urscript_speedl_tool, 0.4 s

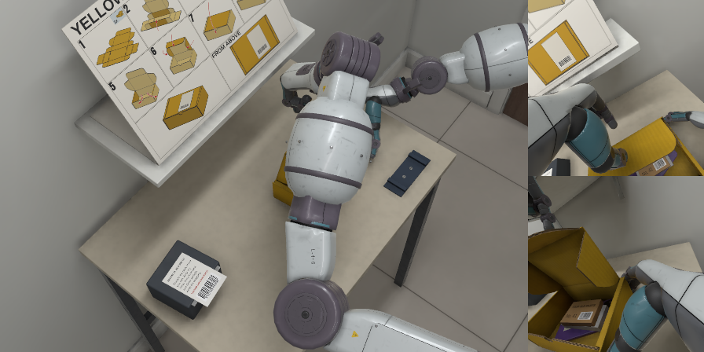R 124 1300 904, -44 57 -69, -84 0 54, 119, tips 21 -20 147, 30 136 148, 6 131 154. L 42 1104 843, 8 99 -7, 83 -11 -55, 25, tips 21 -27 153, 22 -90 155, 8 -54 92. Base. Camera 1338, -4 85 53, 100 5 0

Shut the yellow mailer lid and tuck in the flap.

speedl(in_tool([0.000, 0.000, 0.000, 0.00, 0.00, 0.00]), a=5) # right
rq_move(0) # right
set_thumb([0.000, 0.000, 0.000]) # right
set_index([0.000, 0.000, 0.000]) # right
set_middle([0.000, 0.000, 0.000]) # right
speedl(in_tool([0.003, 0.015, 0.055, 0.02, 0.01, 0.02]), a=5) # left
rq_move(202) # left
set_thumb([0.000, 0.000, 0.000]) # left
set_index([0.000, 0.000, 0.000]) # left
set_middle([0.000, 0.000, 0.000]) # left
set_base([0.000, 0.000, 0.000])
